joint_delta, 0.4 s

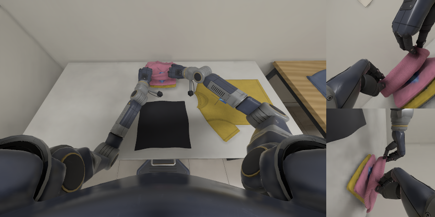R joints 39 60 -84 79 68 -28 -68, 648 -71 903, 75 0 -66, 6 100 8, 0, tips 20 46 124, 20 63 126, 5 55 127, -12 50 122, -28 52 109. L joints 19 19 -43 85 -41 -24 46, 647 85 903, 74 0 -67, -66 17 -73, 0, tips 14 -35 124, 22 -50 126, 2 -50 126, -13 -47 122, -28 -49 109. Torso joints 565. Base. Head 0 60. Camera 100 -1 1409, 50 0 -87, 0 -100 0

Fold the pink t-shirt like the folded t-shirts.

R458563554462542467509500t500533481i500479492m500486493r500500500l500500500 L495605479490596442469500t506465483i496521489m504512493l500500500 B500500500 E500499
